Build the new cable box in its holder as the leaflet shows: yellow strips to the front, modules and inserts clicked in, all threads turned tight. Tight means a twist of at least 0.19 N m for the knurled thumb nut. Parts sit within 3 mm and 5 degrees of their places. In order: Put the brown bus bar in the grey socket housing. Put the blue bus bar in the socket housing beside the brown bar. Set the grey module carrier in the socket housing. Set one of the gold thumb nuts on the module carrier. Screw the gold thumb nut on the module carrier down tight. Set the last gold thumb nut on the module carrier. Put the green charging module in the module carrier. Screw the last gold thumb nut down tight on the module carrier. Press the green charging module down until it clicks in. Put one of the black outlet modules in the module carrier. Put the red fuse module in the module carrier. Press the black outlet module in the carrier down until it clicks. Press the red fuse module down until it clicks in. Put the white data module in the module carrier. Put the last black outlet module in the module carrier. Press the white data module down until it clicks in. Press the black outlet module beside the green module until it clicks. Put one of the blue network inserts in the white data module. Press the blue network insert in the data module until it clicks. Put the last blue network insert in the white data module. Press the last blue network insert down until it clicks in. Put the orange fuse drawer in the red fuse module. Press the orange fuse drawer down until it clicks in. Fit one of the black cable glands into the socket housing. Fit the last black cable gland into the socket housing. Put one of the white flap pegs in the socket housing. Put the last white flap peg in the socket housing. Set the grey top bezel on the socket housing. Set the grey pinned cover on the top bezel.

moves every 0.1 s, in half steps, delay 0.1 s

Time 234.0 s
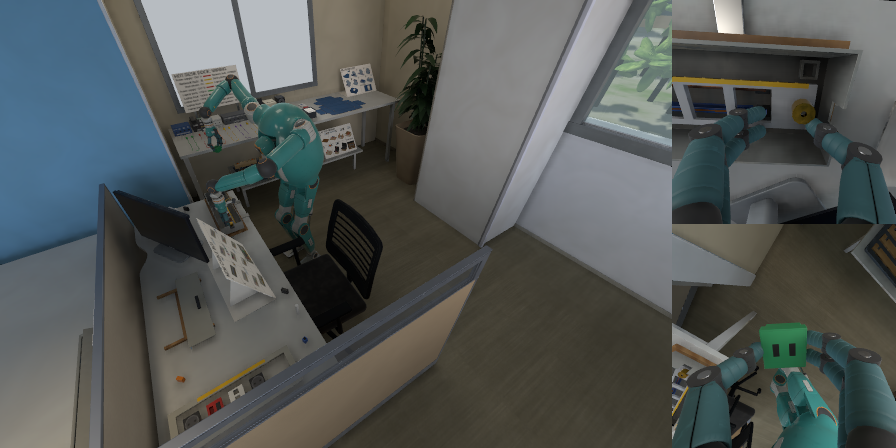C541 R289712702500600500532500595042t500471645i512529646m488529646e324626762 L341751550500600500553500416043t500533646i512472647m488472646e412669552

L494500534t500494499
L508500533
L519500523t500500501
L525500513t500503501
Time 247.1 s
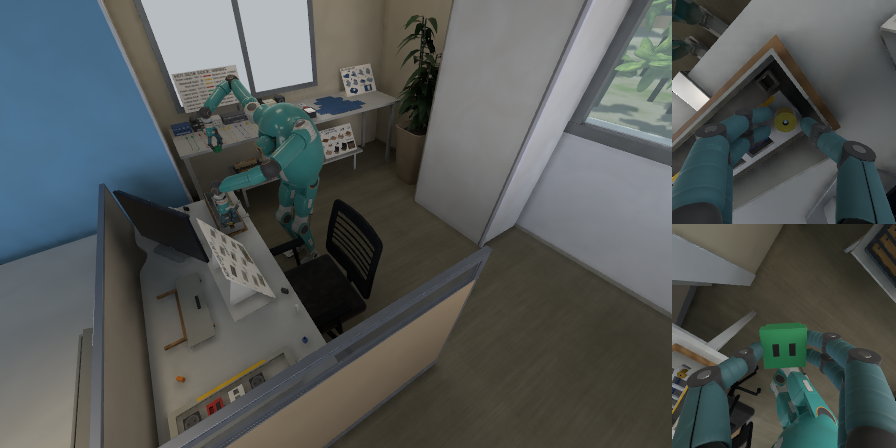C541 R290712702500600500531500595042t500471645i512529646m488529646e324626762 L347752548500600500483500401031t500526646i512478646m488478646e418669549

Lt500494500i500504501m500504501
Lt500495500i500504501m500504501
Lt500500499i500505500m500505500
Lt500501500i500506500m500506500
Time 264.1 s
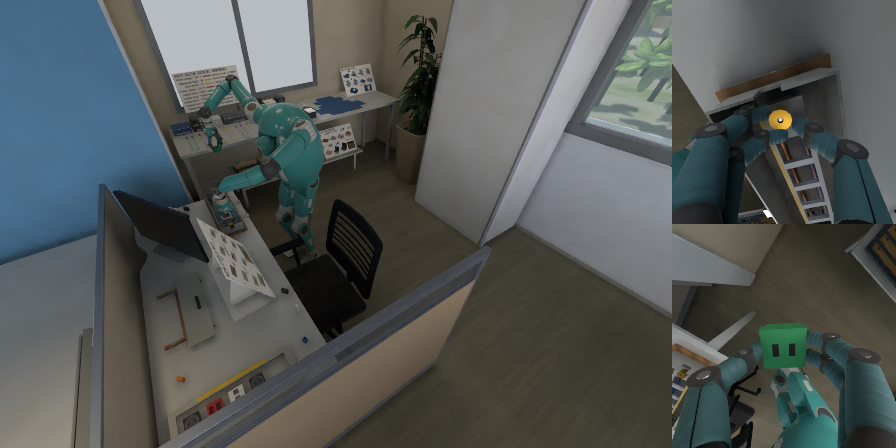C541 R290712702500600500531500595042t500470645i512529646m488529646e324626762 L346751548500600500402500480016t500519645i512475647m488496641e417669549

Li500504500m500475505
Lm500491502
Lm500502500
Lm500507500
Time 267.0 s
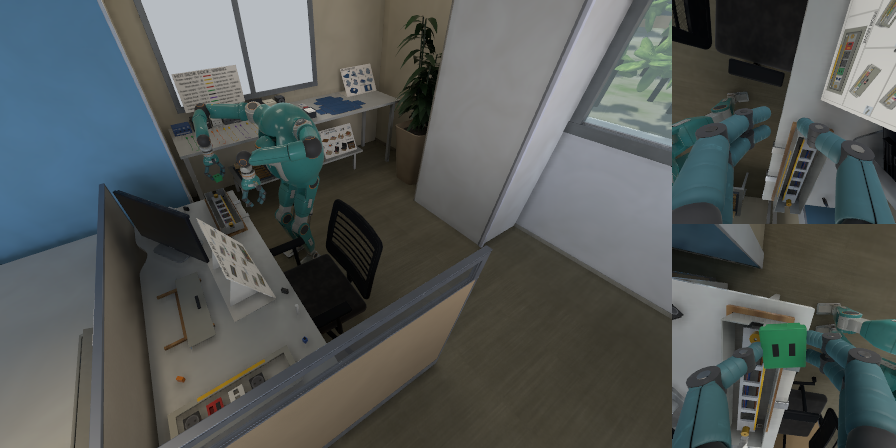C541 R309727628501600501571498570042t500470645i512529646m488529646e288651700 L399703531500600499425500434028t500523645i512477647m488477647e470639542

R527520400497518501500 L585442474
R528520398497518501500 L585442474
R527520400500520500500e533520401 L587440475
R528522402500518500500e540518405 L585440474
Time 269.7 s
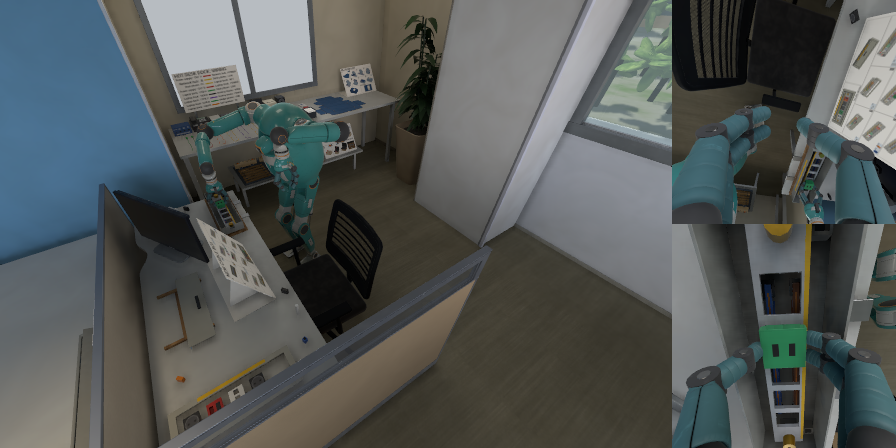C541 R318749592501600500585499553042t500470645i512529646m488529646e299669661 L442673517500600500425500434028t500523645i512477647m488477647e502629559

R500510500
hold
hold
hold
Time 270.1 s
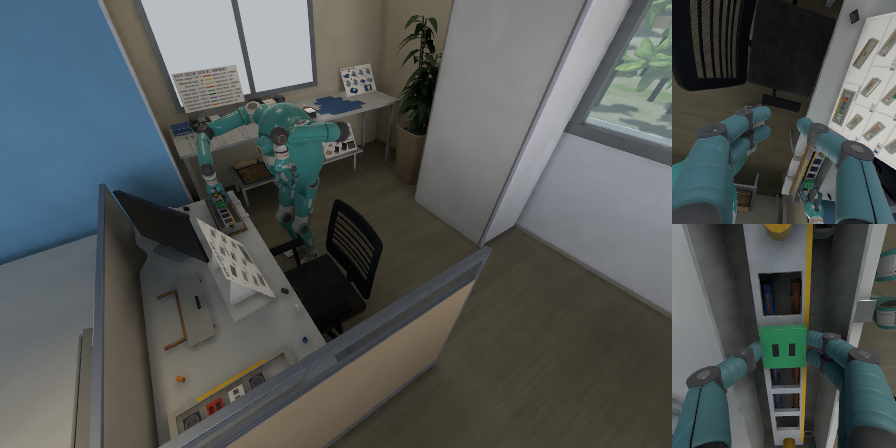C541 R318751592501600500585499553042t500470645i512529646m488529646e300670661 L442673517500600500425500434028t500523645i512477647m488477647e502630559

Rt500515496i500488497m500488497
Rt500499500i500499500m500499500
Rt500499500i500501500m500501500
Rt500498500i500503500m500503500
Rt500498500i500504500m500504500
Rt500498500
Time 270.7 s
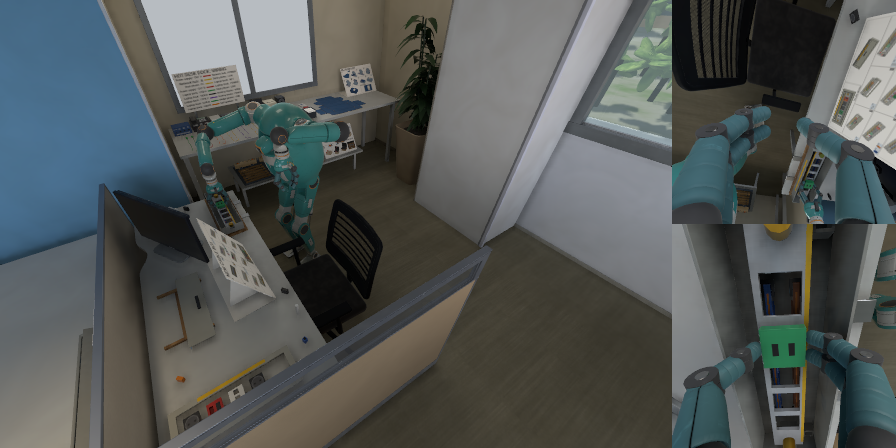C541 R318751592501600500585499553047t500467645i512531646m488531646e300670661 L442673517500600500425500434028t500523645i512477647m488477647e502630559

hold
hold
Rt500499500m500501500
hold
Rt500499500
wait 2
R502502501502502501500
R502502501501502503500
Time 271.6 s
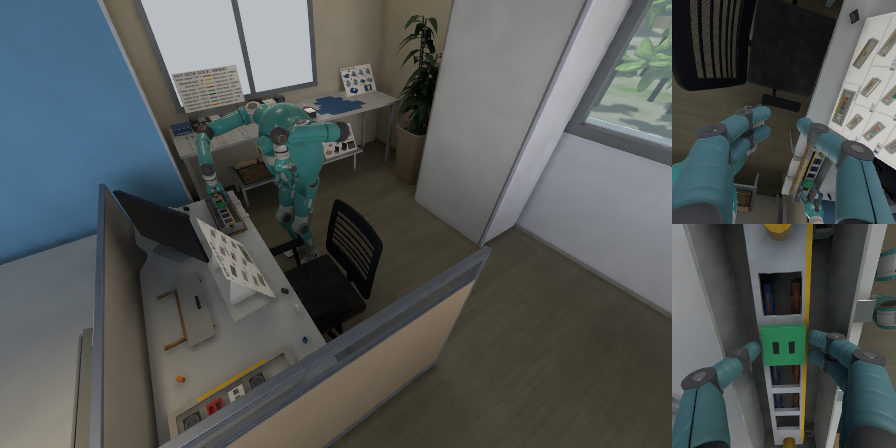C541 R318751592501600500585499552052t500465645i512534646m488534646e300670661 L442673517500600500425500434028t500523645i512477647m488477647e502630559

R500500500501500503500
Ri500501500
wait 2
Rt500505500i500495500m500495500
hold
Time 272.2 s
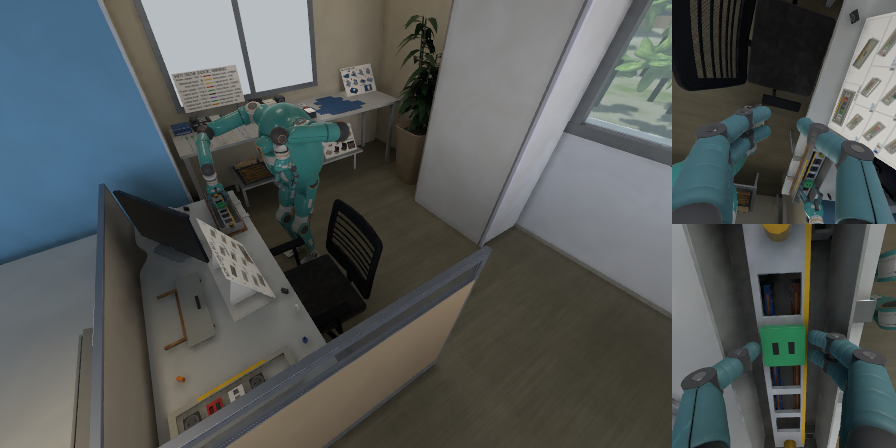C541 R318751592500600500585500552052t500465645i512534646m488534646e300670660 L442673517500600500425500434028t500523645i512477647m488477647e502630559

Rt500505500
Rt500499500i500496500m500495500
Rt500510498i500493499m500493499
R500500500t500522493i500485496m500485496
Rt500531489i500479494m500479494
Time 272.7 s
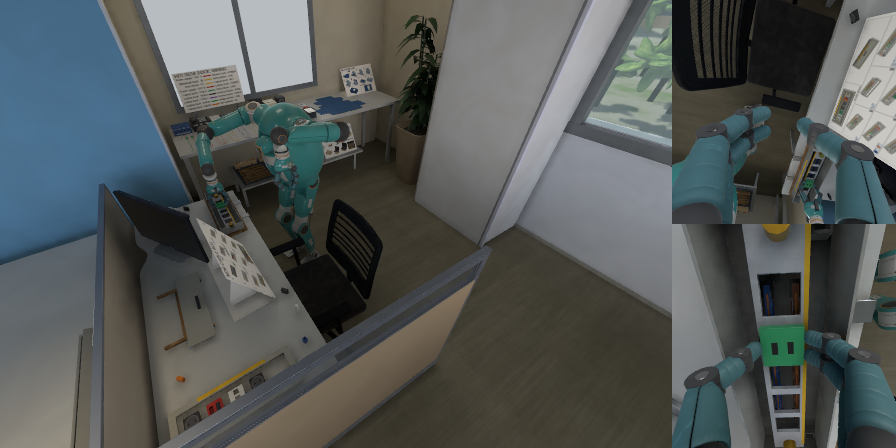C541 R318751592500600500585500552044t500468645i512529646m488529647e300670660 L442673517500600500425500434028t500523645i512477647m488477647e502630559

Rm500479493
Rt500529489i500477493m500477493
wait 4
R502508501
R502516501
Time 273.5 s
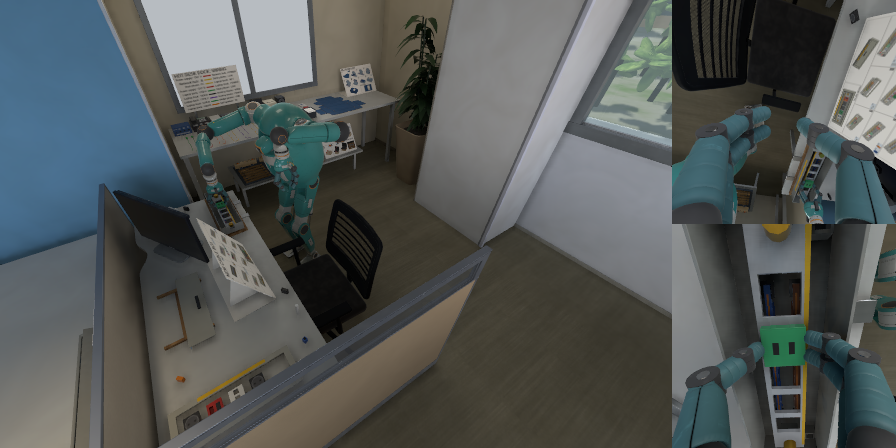C541 R318751592500600500585500552042t500470645i512529646m488529646e300670660 L442673517500600500425500434028t500523645i512477647m488477647e502629559

R502520501
R502522501
R502522501
hold
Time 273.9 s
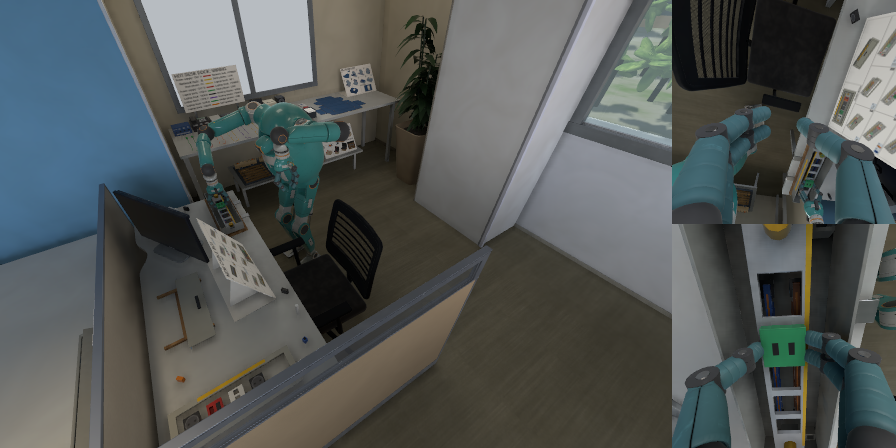C541 R318752592500600500585500552041t500470645i512529646m488529646e300670660 L442673517500600500425500434028t500523645i512477647m488477647e502629559

hold
R502510501
R502500501
R502494501
R502492501
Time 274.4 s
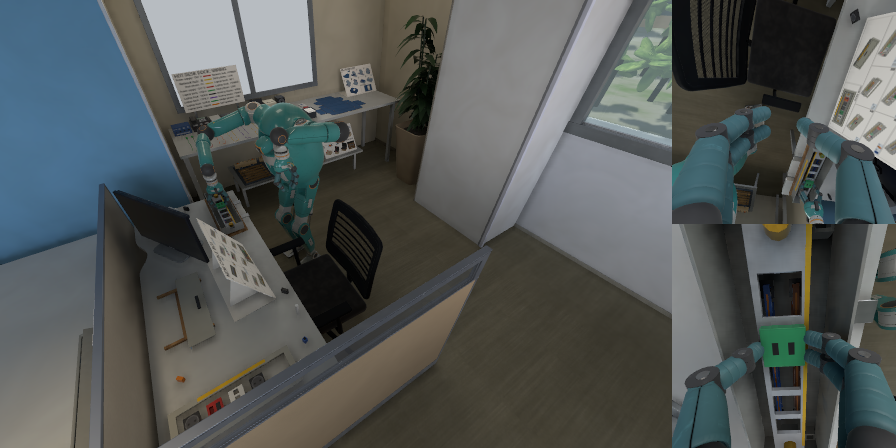C541 R318751592500600501585500552042t500470645i512528646m488528646e300670660 L442673517500600500425500434028t500523645i512477647m488477647e501630559

R500492500
hold
hold
hold
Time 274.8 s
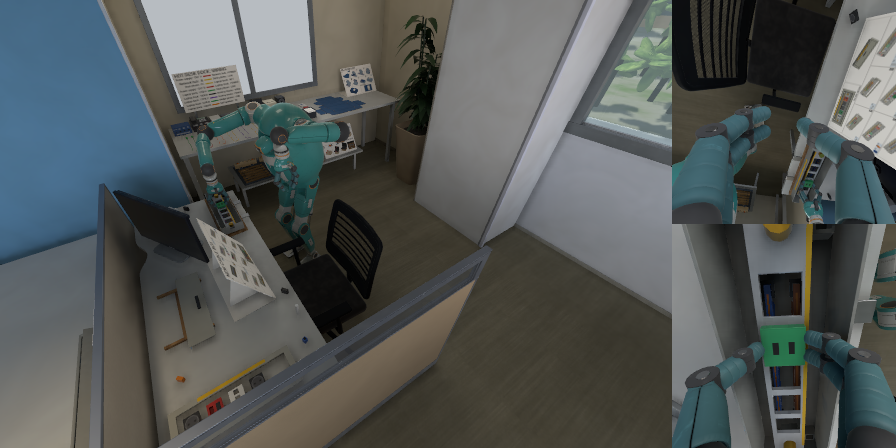C541 R318751592500600501585500552042t500470645i512529646m488529646e300670660 L442673517500600500425500434028t500523645i512477647m488477647e502630559

hold
Rt500518495i500486497m500486497
Rt500503500i500498500m500497500
Rt500499500i500501500m500501500
Rt500498500i500502500m500502500
R502498501t500497499i500502499m500503499
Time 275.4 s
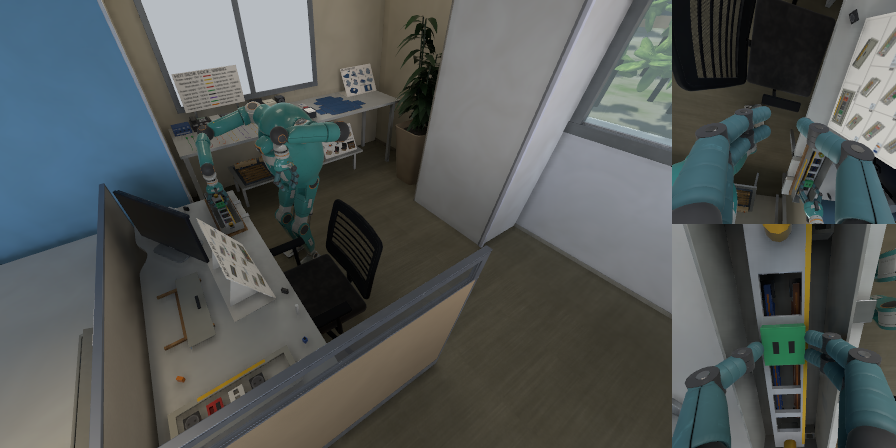C541 R318750592500600500585500552045t500469645i512531647m488530647e300669660 L442673517500600500425500434028t500523645i512477647m488477647e502629559

Rt500498500
Rt500498500i500502500m500502500
hold
hold
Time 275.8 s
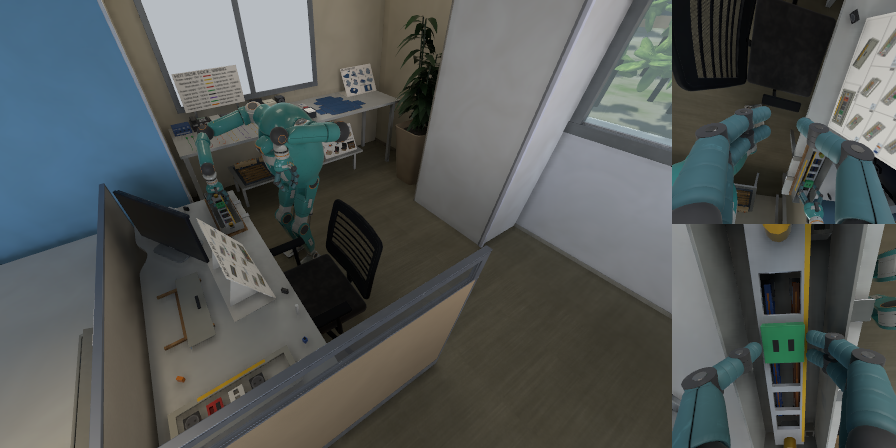C541 R318750592500600500585500552049t500466645i512532646m488533646e300669660 L442673517500600500425500434028t500523645i512477647m488477647e502629559

Ri500501500
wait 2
R500476500t500497501i500503500m500503500
R497454501500496500500
R491448499500478500500
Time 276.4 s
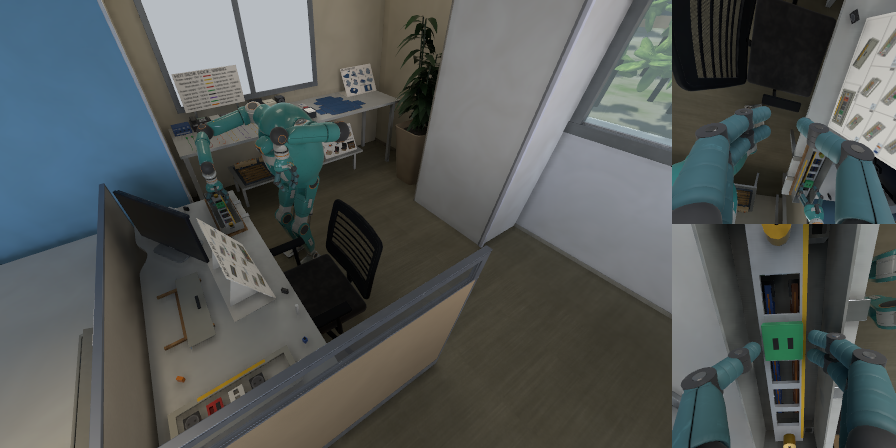C541 R318746592499600500585500552053t500464645i512535646m488535647e300668661 L442673517500600500425500434028t500523645i512477647m488477647e502630559

R481456500500460500500
R474472501500446500500
R469492500503438499500
R468500499503438499500
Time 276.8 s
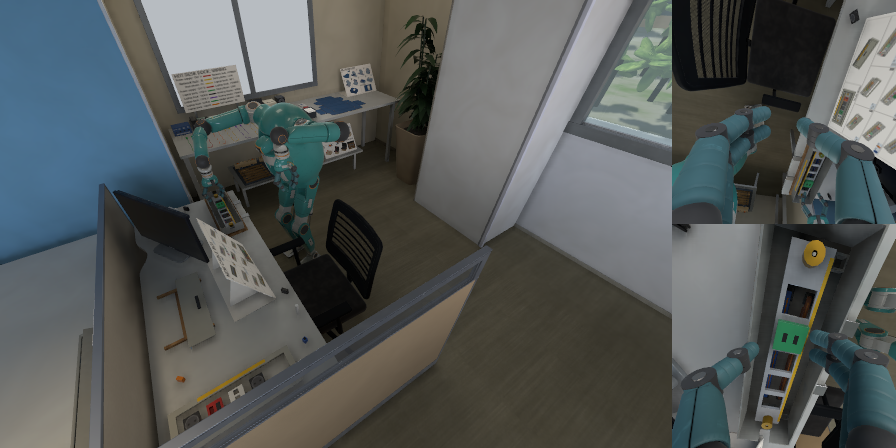C541 R314739592500600500563500577056t500463646i512536646m488536646e298663663 L442673517500600500425500434028t500523645i512477647m488477647e502629559

R468500499500436500500
R469500500500436500500
R469500500500436500500
R468500499500436500500
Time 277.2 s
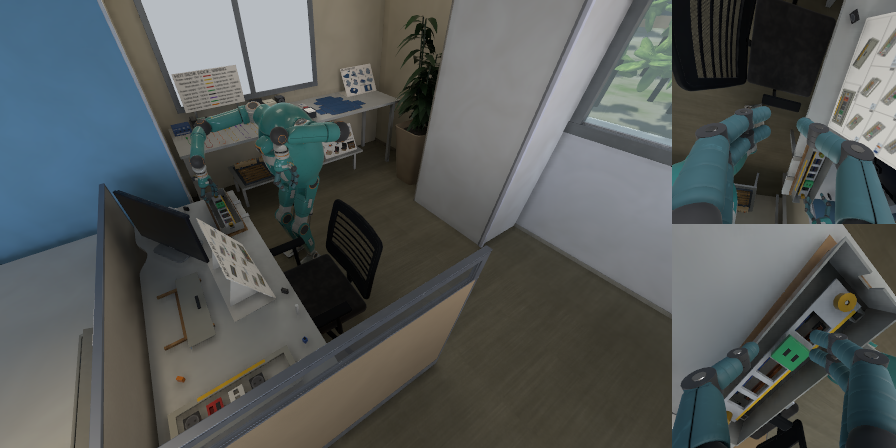C541 R307739592500600500520500598056t500463646i512536646m488536646e297663664 L442673517500600500425500434028t500523645i512477647m488477647e502630559

R469500500500438500500
R468500499500436500500
R469500498500436500500
R470500496502436501500
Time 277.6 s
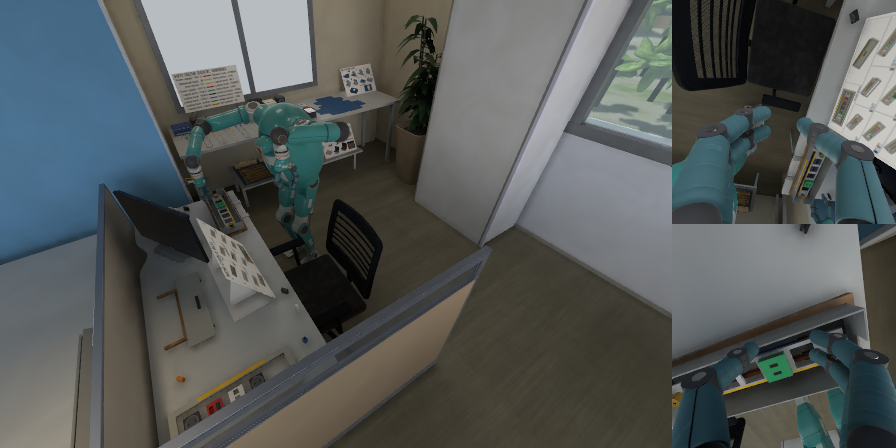C541 R300739592500600500471500596056t500463646i512536646m488536646e296663665 L442673517500600500425500434028t500523645i512477647m488477647e502630559

R472502497502438501500
R469500498500436500500
R469500498500438500500
R475500499500450500500
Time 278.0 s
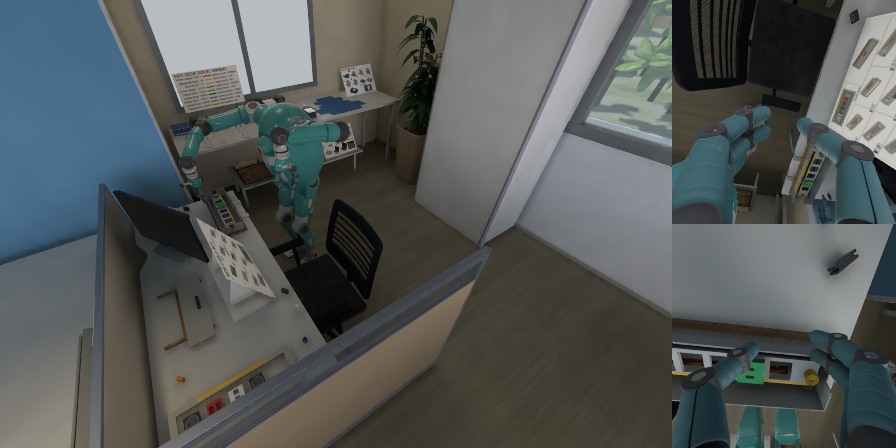C541 R293739592500600500430500571056t500463646i512536646m488536646e297663664 L442673517500600500425500434028t500523645i512477647m488477647e502630559

R485500498500464500500
R491500499500480500500
hold
hold
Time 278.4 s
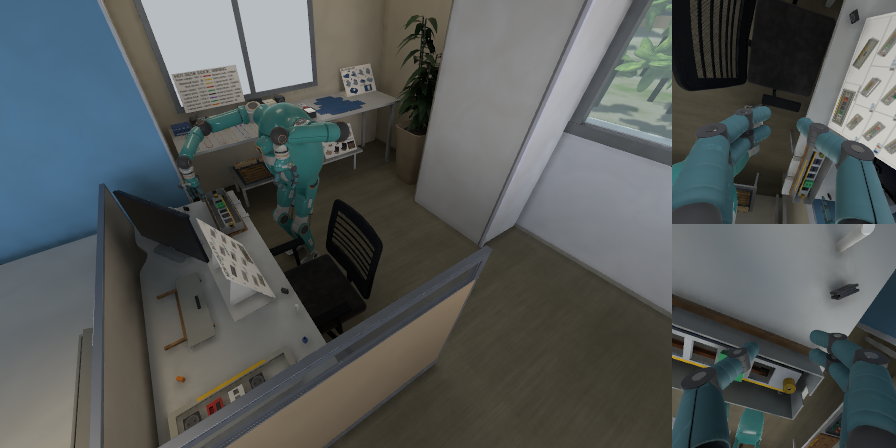C541 R290739592500600499415500553056t500463646i512536646m488536646e297663664 L442673517500600500425500434028t500523645i512477647m488477647e502629559

hold
B497502498
B493505493
B488508488
B482511484
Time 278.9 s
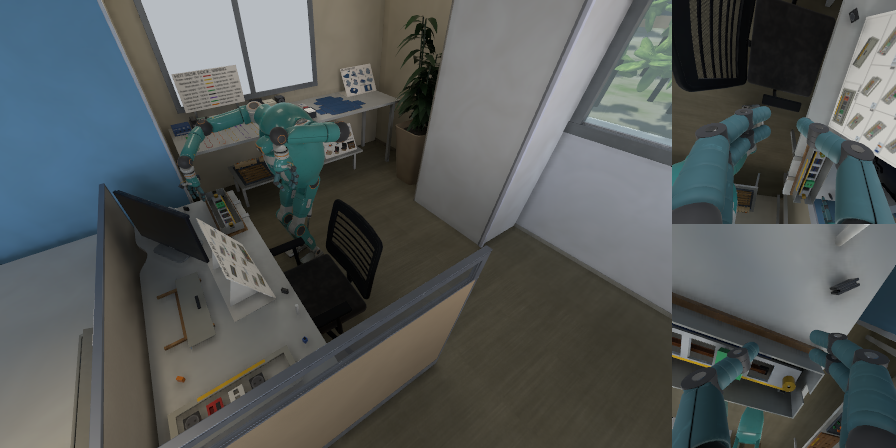C541 R291739594500600500416500555056t500463646i512536646m488536646e298663666 L441673517501600500424500435028t500523645i512477647m488477647e502630559

B477514480
B473517475
B469521471
B465524467
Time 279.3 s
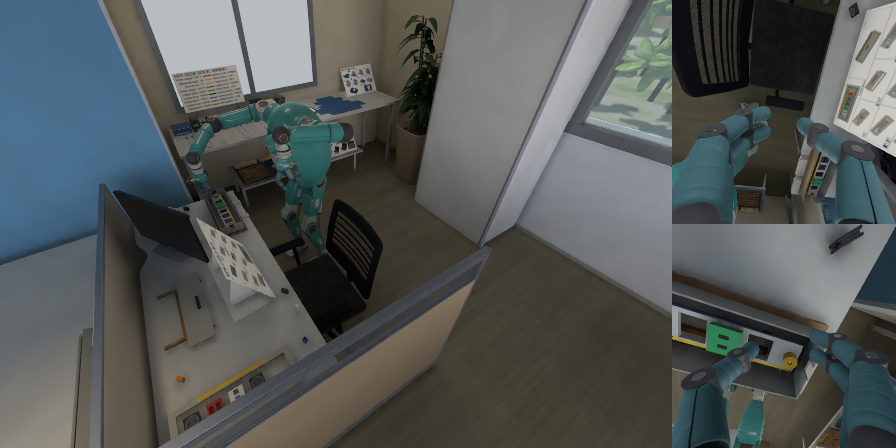C541 R299739606500600499420500560056t500463646i512536646m488536646e310663676 L444673519500600500420500440028t500523645i512477647m488477647e506629556

B461526463
B457529460
B454532457
B451533454
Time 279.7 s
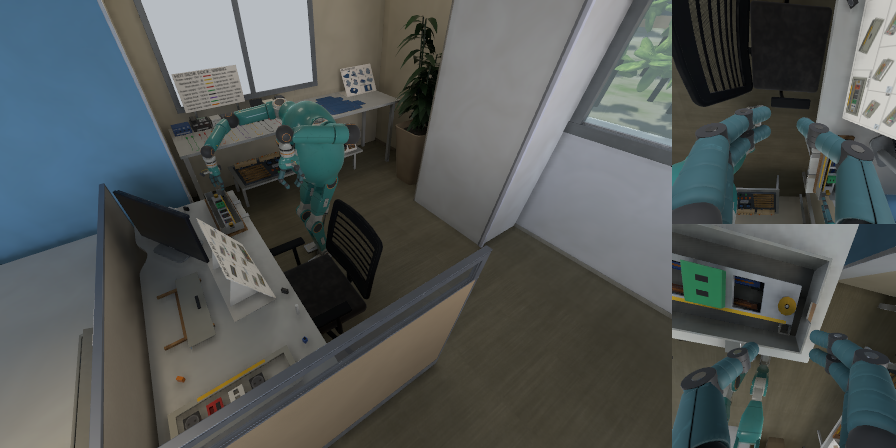C541 R314739624500600499428500569056t500463646i512536646m488536646e332663692 L448673521501600500413500450028t500523645i512477647m488477647e514630551

B449535451
B447537450
B445538448
B443540446
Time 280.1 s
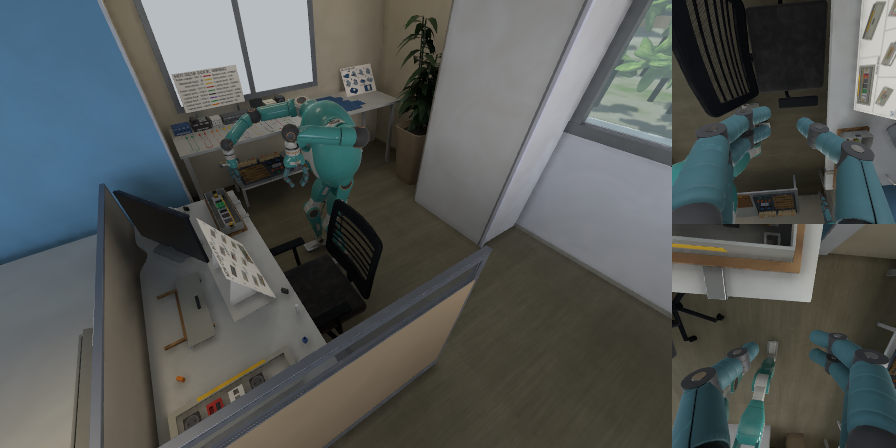C541 R336739646500600499439500580056t500463646i512536646m488536646e363663709 L453673523500600500407500464028t500523645i512477647m488477647e523630543

B442540445
B441541444
R501500498 B442541445
B442541445
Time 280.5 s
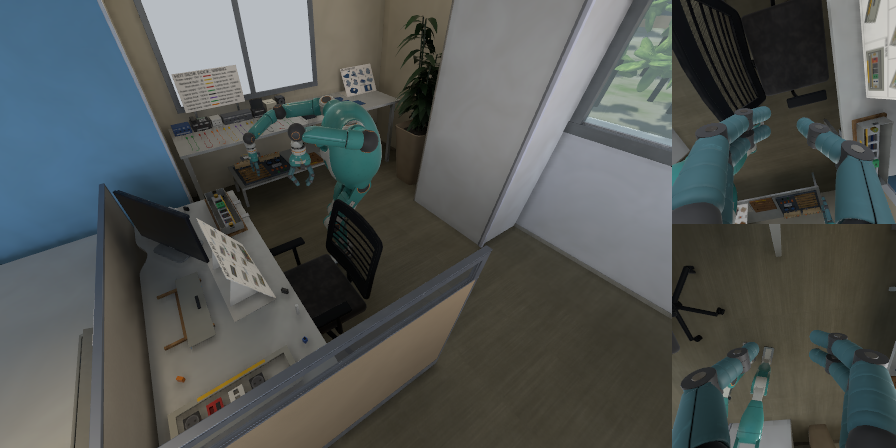C541 R365739666500600499454500589056t500463646i512536646m488536646e403663724 L459673525500600500402500480028t500523645i512477647m488477647e531630532

B442540445
B442540445
B445538448
B446537449
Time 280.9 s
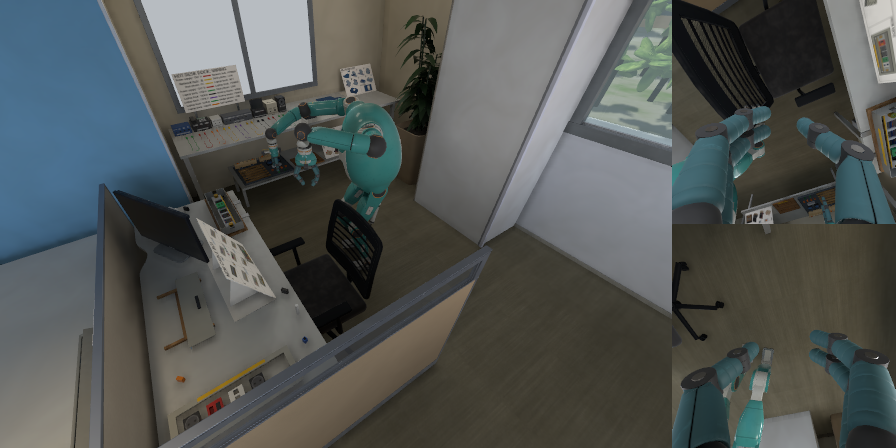C541 R397739680499600499470500595056t500463646i512536646m488536646e444663730 L466673525500600500400500497028t500523645i512477647m488477647e537630520

B448536451
B451534454
B454532456
B458528460
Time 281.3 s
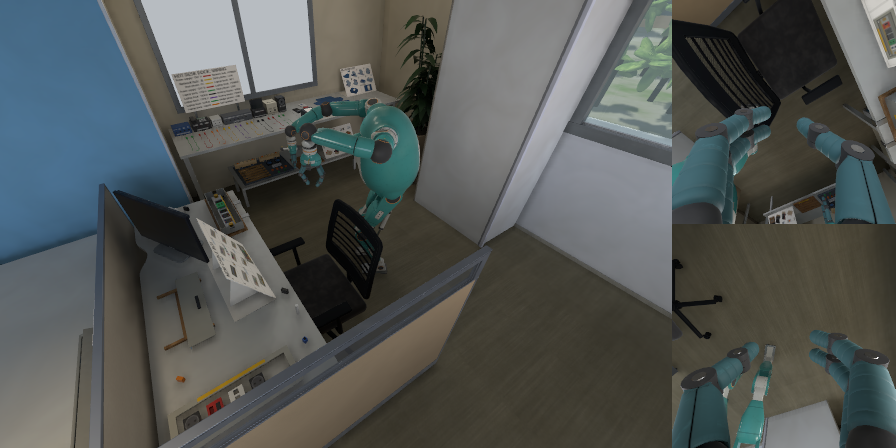C541 R426739687499600500484500599056t500463646i512536646m488536646e481663731 L471673524500600500401500512028t500523645i512477647m488477647e542630509

B461526463
B464524466
B468521471
B473518475
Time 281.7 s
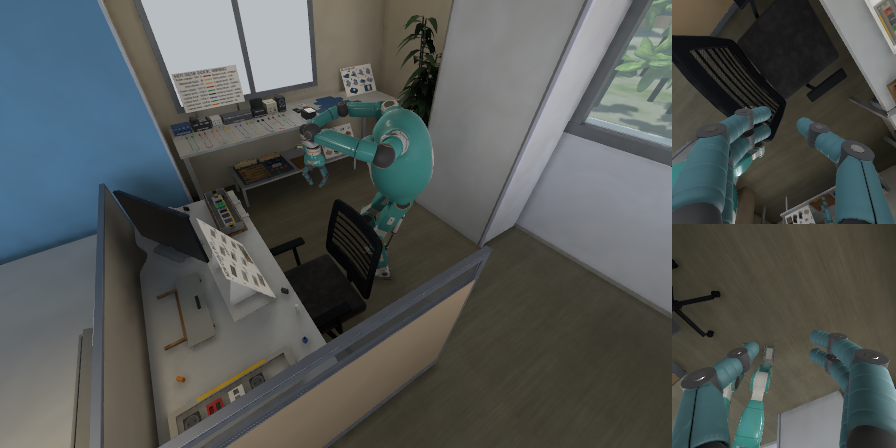C541 R448739690499600500495500600056t500463646i512536646m488536646e509663727 L475673524500600500403500523028t500523645i512477647m488477647e543630500

B478514479
B482511483
B487508489
B493505494
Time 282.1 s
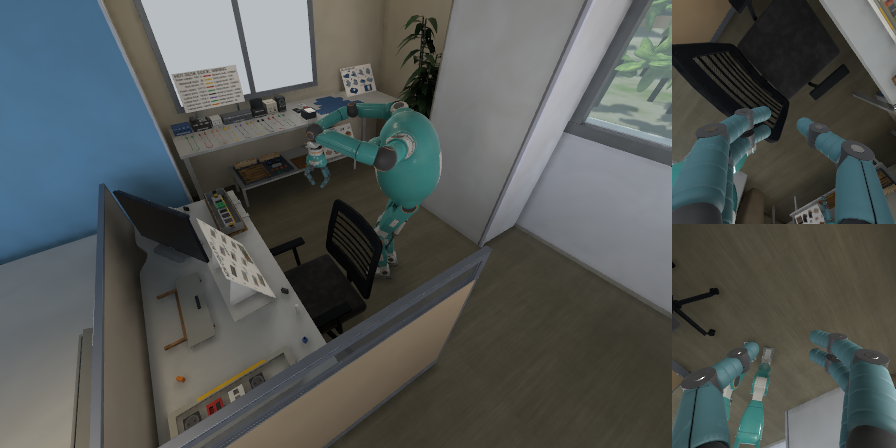C541 R460739691499600500501500600056t500463646i512536646m488536646e525663724 L477673523500600500404500529028t500523645i512477647m488477647e544630494

hold
B497501499
B494503498
B489506497
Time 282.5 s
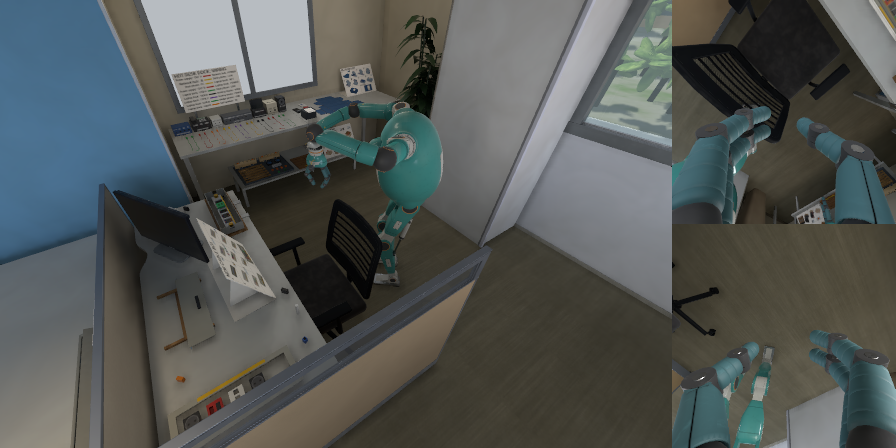C541 R462739691500600500502500600056t500463646i512536646m488536646e528663723 L477673523500600500405500530028t500523645i512477647m488477647e544629493

B485509496
B481511495
B477513494
B473515493
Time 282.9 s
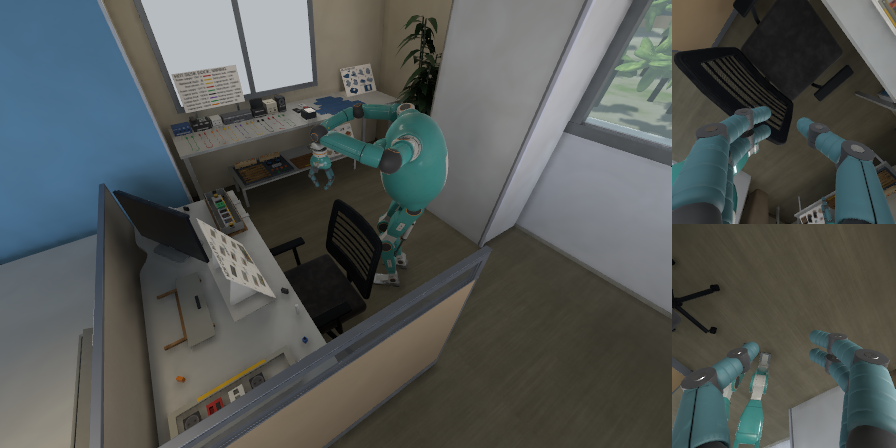C541 R469739687500600500503500600056t500463646i512536646m488536646e534663719 L482673518500600500405500531028t500523645i512477647m488477647e548629489

B469517491
B466519490
B462521490
B459523489
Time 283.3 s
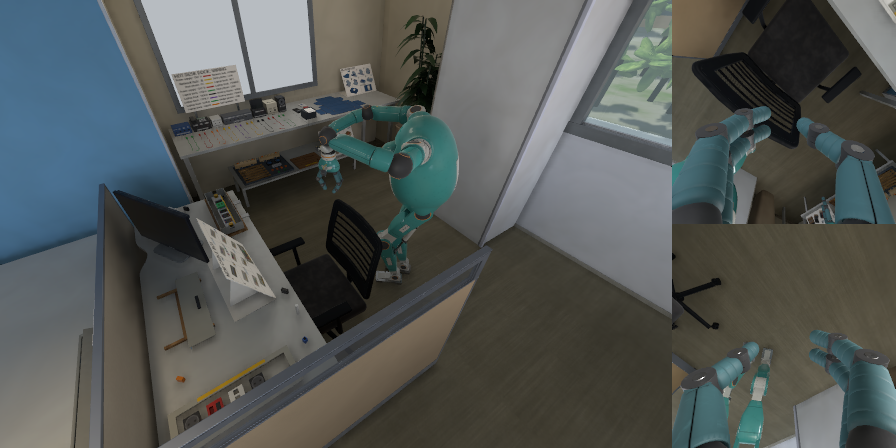C541 R484739680499600500506500600056t500463646i512536646m488536646e548663710 L492673511500600500406500534028t500523645i512477647m488477647e556630480

B456525488
B454526488
B450528487
B448529486
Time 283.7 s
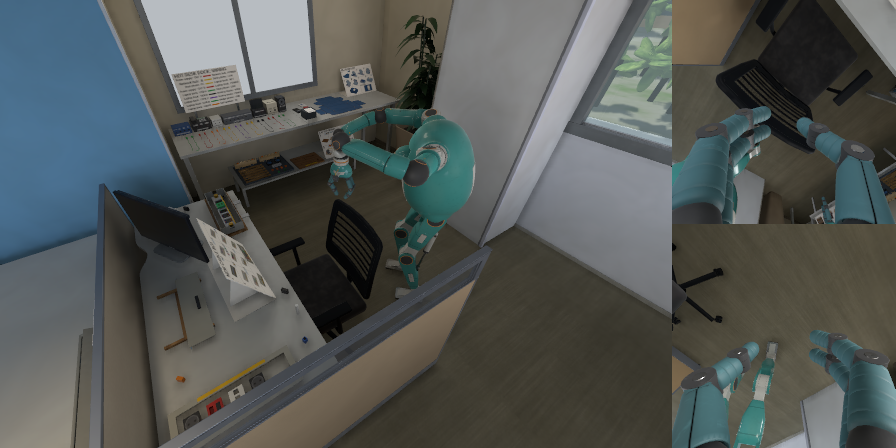C541 R503739668500600500510500600056t500463646i512536646m488536646e568663697 L505673499500600500407500537028t500523645i512477647m488477647e568629467

B446531485
B444532485
B442533484
B440534484
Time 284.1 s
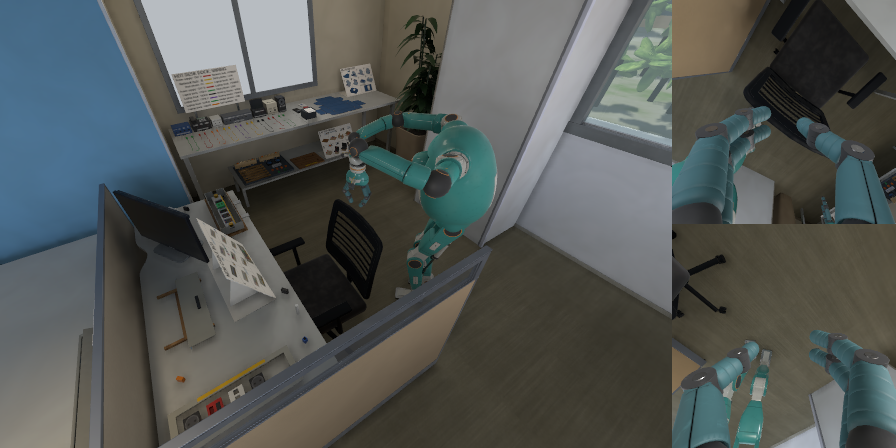C541 R526739653499600500514500599056t500463646i512536646m488536646e592663679 L520673485500600500409500541028t500523645i512477647m488477647e581629449

B439535484
B438535483
B437536483
B436536483
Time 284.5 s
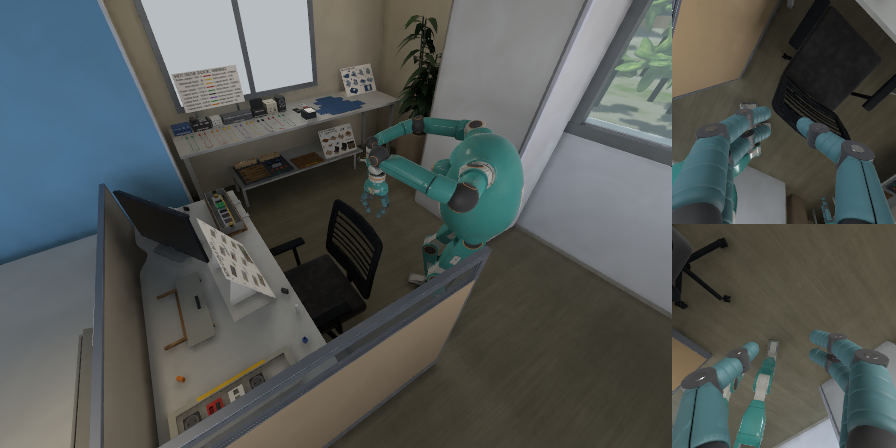C541 R551739636499600500520500598056t500463646i512536646m488536646e618663658 L536673467500600500411500546028t500523645i512477647m488477647e596629429

B436536482
B436536482
L500500500 B437536483
B438536484
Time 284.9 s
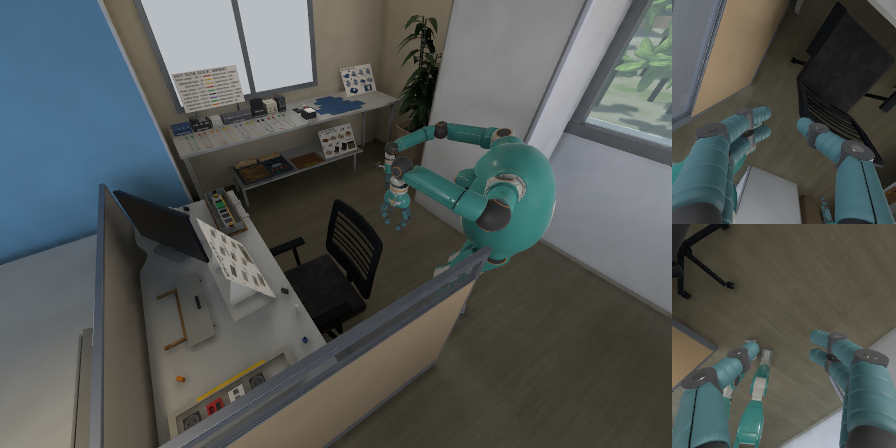C541 R577739616499600500525500597056t500463646i512536646m488536646e645663635 L553673448500600500414500551028t500523645i512477647m488477647e610629407

B438536483
B439535483
B440534484
B442533485
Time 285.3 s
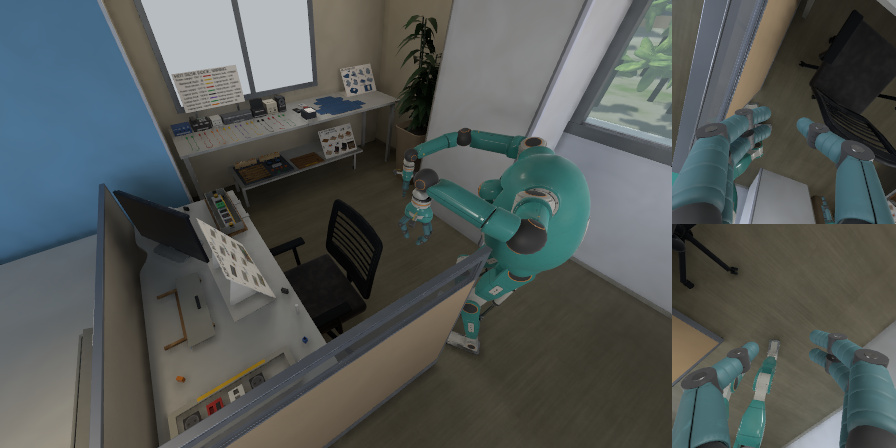C541 R600739595499600500530500595056t500463646i512536646m488536646e669663610 L567673429500600500417500555028t500523645i512477647m488477647e622629385

B443532485
B445530485
B449529486
B451528487
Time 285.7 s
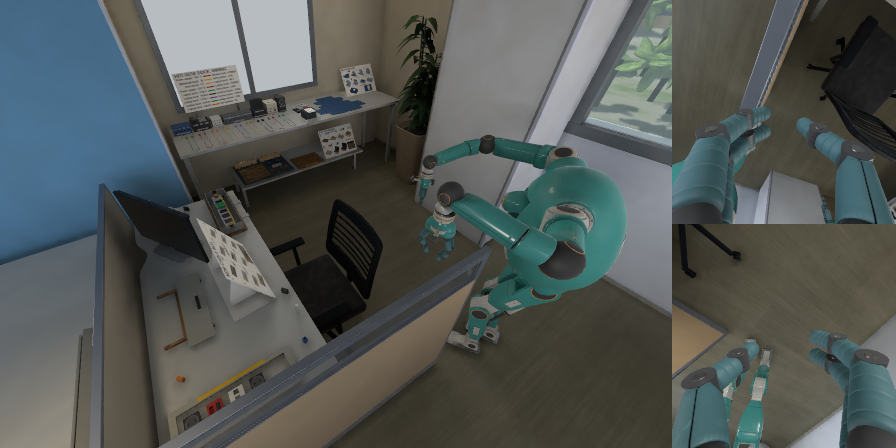C541 R620739576499600500534500594056t500463646i512536646m488536646e690663587 L580673411500600500419500559028t500523645i512477647m488477647e632630364

B454526487
B456524488
B460522489
B463521490
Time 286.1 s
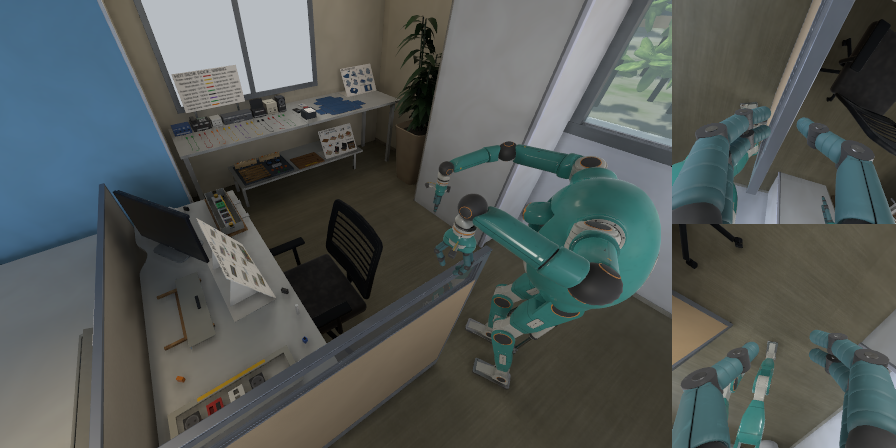C541 R635739559499600500538500593056t500463646i512536646m488536646e706663568 L589673397500600500422500562028t500523645i512477647m488477647e640630347

B467519491
B470517492
B474514493
B478512494
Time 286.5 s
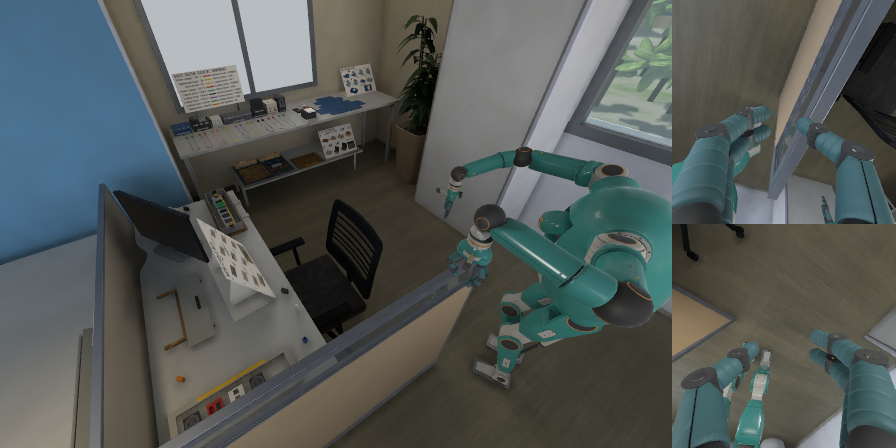C541 R646739547499600500540500592056t500463646i512536646m488536646e718663553 L595673386500600500423500564028t500523645i512477647m488477647e645629334

B482510495
B486508496
B490506498
B494503499
